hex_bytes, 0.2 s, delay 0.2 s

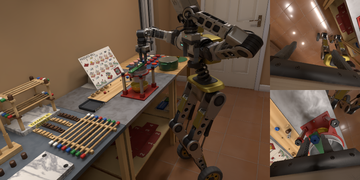R 18 484 1543, 0 100 0, 67 0 -74, 36. L 249 319 1008, 0 100 0, -21 0 98, 110. Base. Camera 709, -4 43 90, 100 10 0

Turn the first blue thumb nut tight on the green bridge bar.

800800800800800800E44800800800800800800000800800800
